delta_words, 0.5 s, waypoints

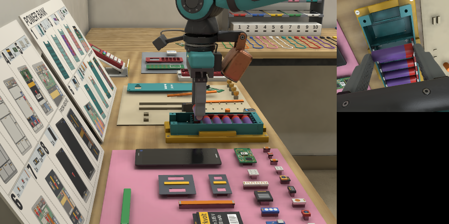R 67 318 1019, 0 100 0, -4 0 100, 64. Camera 1208, 0 31 95, 100 -1 0

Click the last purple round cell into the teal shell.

R down 10 close 10
